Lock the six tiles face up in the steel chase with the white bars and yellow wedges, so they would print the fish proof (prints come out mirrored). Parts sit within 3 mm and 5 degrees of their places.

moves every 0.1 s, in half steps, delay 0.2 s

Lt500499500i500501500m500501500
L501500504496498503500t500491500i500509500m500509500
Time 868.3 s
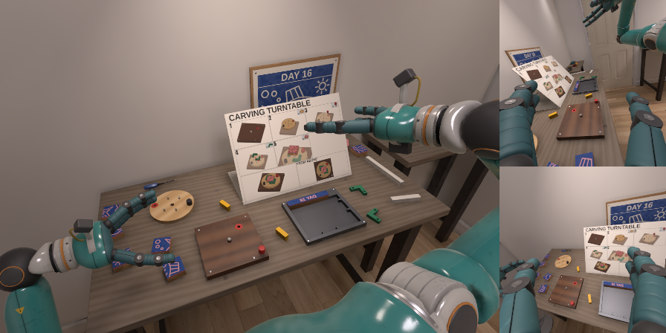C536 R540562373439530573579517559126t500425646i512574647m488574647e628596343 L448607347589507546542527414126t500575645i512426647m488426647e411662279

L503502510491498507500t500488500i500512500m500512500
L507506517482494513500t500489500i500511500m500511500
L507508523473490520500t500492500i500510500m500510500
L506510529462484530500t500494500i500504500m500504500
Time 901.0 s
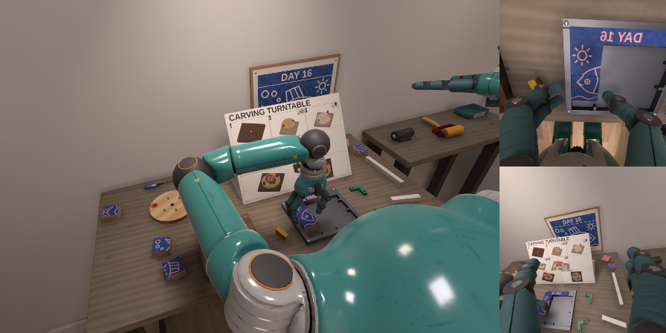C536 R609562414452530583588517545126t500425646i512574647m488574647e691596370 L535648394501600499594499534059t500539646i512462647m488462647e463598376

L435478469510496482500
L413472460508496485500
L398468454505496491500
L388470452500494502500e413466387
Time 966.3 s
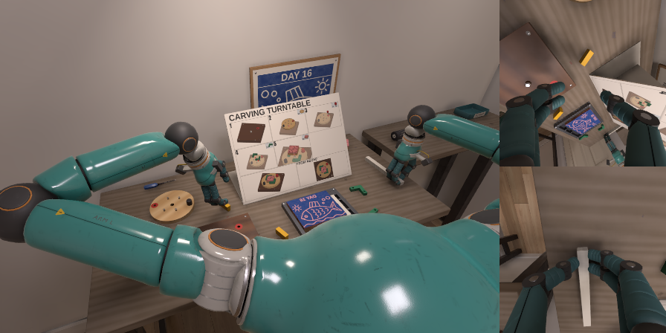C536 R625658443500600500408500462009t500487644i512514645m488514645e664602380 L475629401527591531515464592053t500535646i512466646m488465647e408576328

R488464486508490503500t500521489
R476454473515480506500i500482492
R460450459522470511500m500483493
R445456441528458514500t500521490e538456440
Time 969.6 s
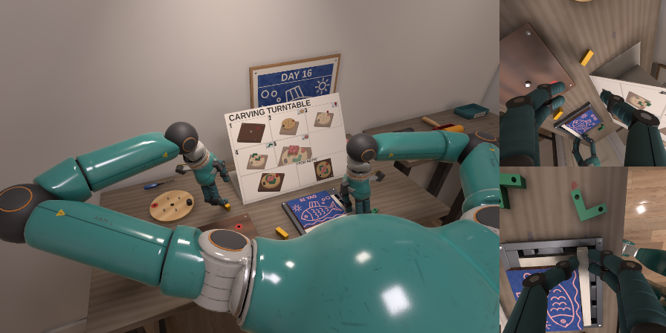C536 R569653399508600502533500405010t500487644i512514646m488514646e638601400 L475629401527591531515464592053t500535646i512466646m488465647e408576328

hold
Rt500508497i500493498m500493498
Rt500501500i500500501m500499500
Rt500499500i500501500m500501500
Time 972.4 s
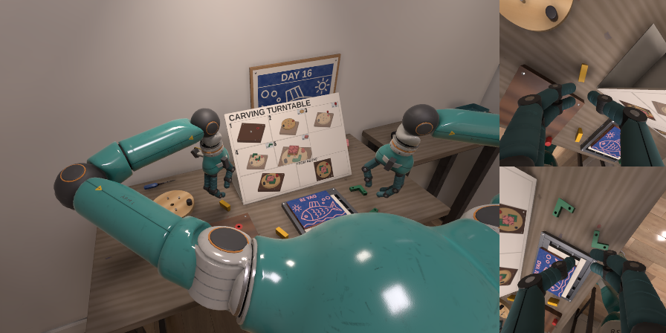C536 R587632406482597518576525440021t500480645i512519647m488519647e665587377 L473638411507600507559491581013t500514642i512484644m488484644e414585355

R541492516521462505500 L497522510497512507500t500504502i500498502m500498502
R530498512516474502500 L501514504i500495502m500495502
R517504508508484501500 L500508502
R508508503
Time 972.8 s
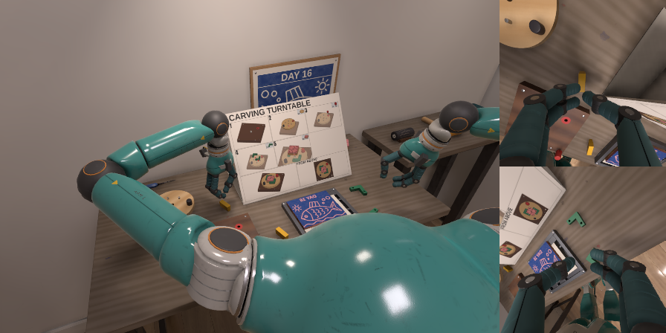C536 R598628410470592526589537473021t500480645i512519647m488519647e676578354 L473644415500600500570500572008t500512643i512487645m488487645e418590364

R502506500500498500500
R500502500
hold
hold
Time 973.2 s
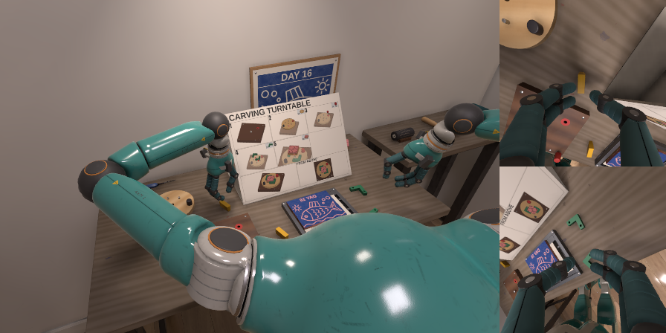C536 R600630411468591526590537478021t500480645i512519647m488519647e677576350 L473644415500600500570500572020t500519646i512482646m488482646e418590364

L498508498
L497518496498500498500
L497524496
L498528498
L500528500
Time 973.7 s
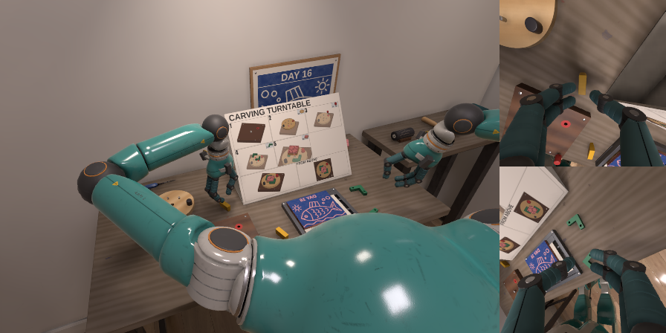C536 R600630411468591526590537478021t500480645i512519647m488519647e677576350 L473647414500600500569500572020t500519646i512482646m488482646e418591364

L500528500
L500522500
L500520498
L500514500
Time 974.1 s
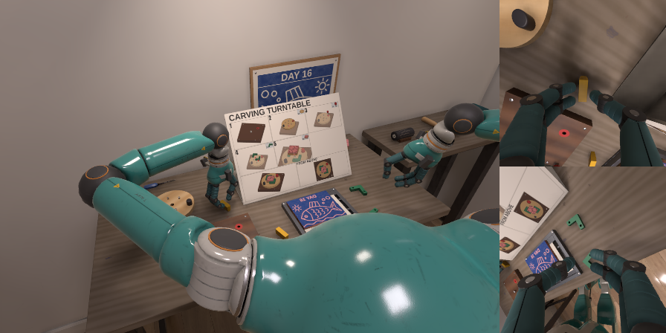C536 R600630411468591526590537478021t500480645i512519647m488519647e677576350 L472653414500600499569500572020t500519646i512482646m488482646e418593363

L500510500
hold
hold
hold
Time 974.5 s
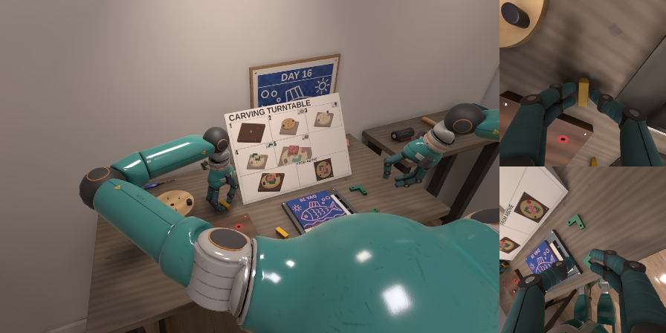C536 R600630411468591526590537478021t500480645i512519647m488519647e677576350 L472656414500600499569500572020t500519646i512482646m488482646e418595363

Lt500495500i500504500m500505500
hold
Li500504500
Lt500496498i500503499m500503499
Lt500489495i500508497m500508497
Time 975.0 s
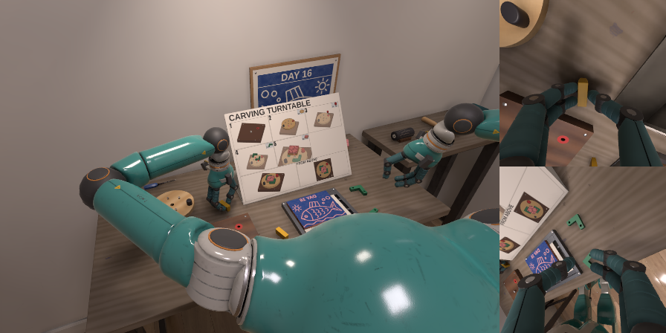C536 R600630411468591526590537478021t500480645i512519647m488519647e677576350 L472656414500600499569500572013t500515646i512485646m488486647e418595363

Lt500483492i500512495m500513495
L500496500i500513495m500513495
L500490500t500484493i500513495m500514495
L502480498500502498500
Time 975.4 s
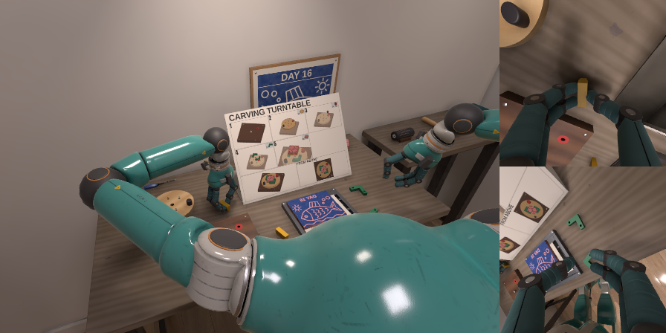C536 R600630411468591526590537478021t500480645i512519647m488519647e677576350 L472656414500600499569500572009t500513644i512486646m488487646e417595363

L508470497503506495500m500513495
L517462493509512493500t500485494i500512496m500512495
L529458488516522487500
L542462482522534483500t500487494i500511496m500511495
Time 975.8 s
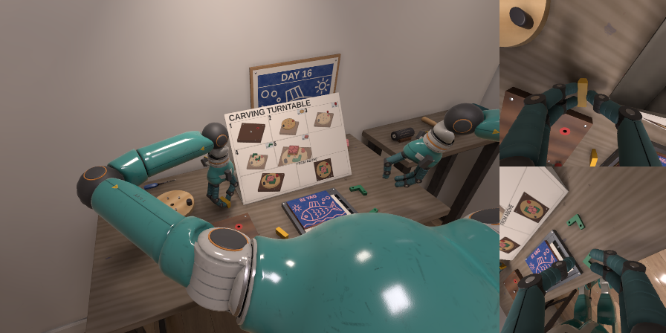C536 R600630411468591526590537478021t500480645i512519647m488519647e677576350 L474650414503600501572497570009t500513645i512487646m488487646e417593363

L557468475529544480500t500488495i500509496m500510496
L571474471533554477500t500490496i500508497m500508497e483488468
L582476468533562479500t500491496i500507497e489492477
L588480467530564483500t500492496m500507497
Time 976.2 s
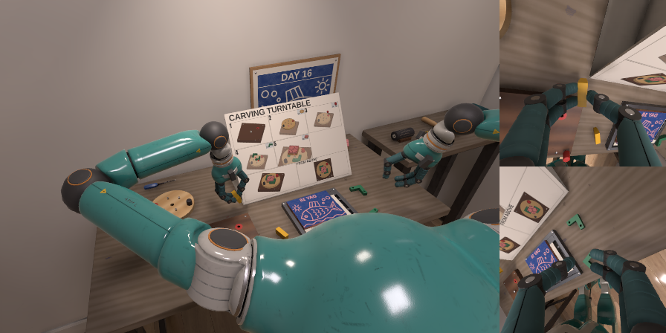C536 R600630411468591526590537478021t500480645i512519647m488519647e677576350 L484643410518597517586476545009t500513645i512486646m488487646e414590357

L592484466527568490500t500492497
L596488468522570497500i500506498
L600490467519570503500t500490496i500508497m500508497e547518574
L602496467518570510500t500489495m500509497e563516588
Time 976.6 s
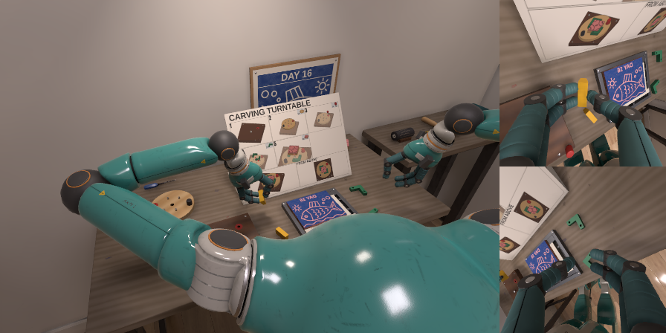C536 R600629411468591526590537478021t500480645i512519647m488519647e677576350 L504638403538590523593463492010t500513645i512487646m488487646e414590356

L602500467516570516500e581514597
L602504467515570520500e604506600
L600508467514570526500
L593512470514564528500
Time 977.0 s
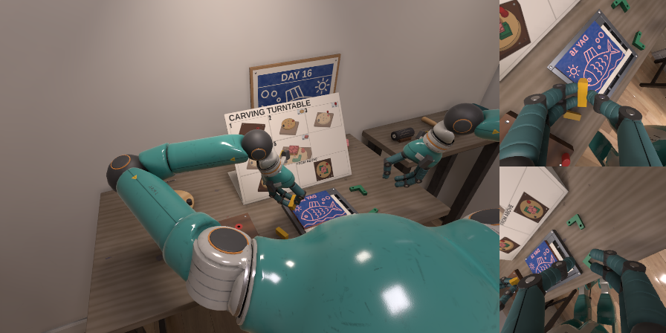C536 R600630411469591526590537478021t500480645i512519647m488519647e677576350 L527638396540591514577475442009t500513645i512487646m488487646e427594375

L583518472510556529500
L566520478508544525500
L548518483505534519500
L531516489504522514500
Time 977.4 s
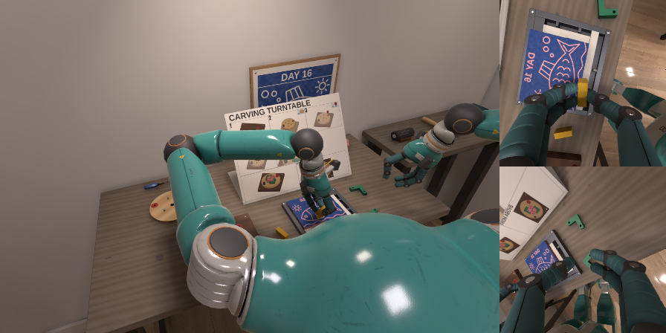C536 R600630411469591526590537478021t500480645i512519647m488519647e677576350 L546641389524597506546494411009t500513645i512487646m488487646e454593393

L515514494
L506508499500502502500
R500500500
L500500500
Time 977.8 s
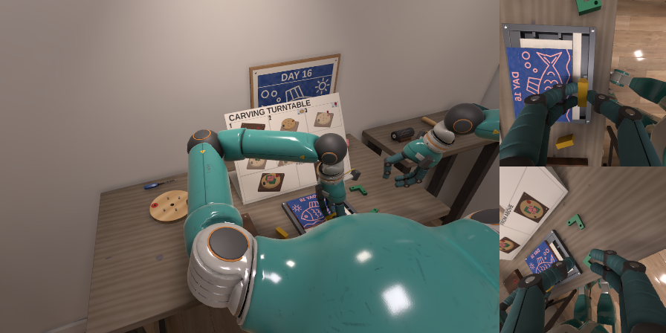C536 R600630411468591526590537478021t500480645i512519647m488519647e677576350 L551644387517598506534500406009t500513645i512487646m488487646e468592397

hold
hold
L499514494504500501500
L498526488509500505500
L499526490
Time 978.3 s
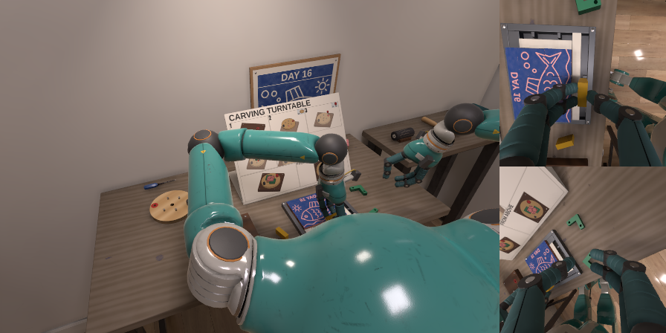C536 R600630411468591526590537478021t500480645i512519647m488519647e677576350 L551645387517598506534500406009t500513645i512487646m488487646e468592398

L500518498504500501500
L498514500
L498508502
L498504502
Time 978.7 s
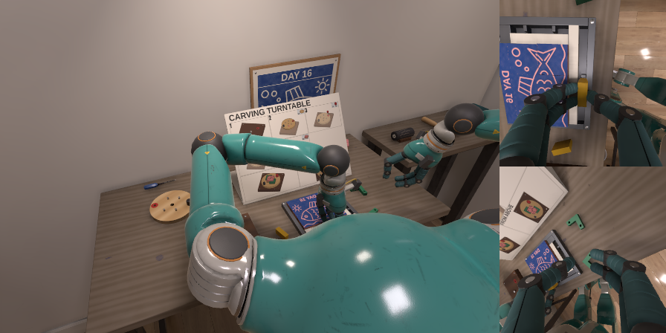C536 R600630411468591526590537478021t500480645i512519647m488519647e677576350 L551650386514598510534505406009t500513645i512487646m488487646e470594398

L499502504
L498504502
L498506500
L498504498
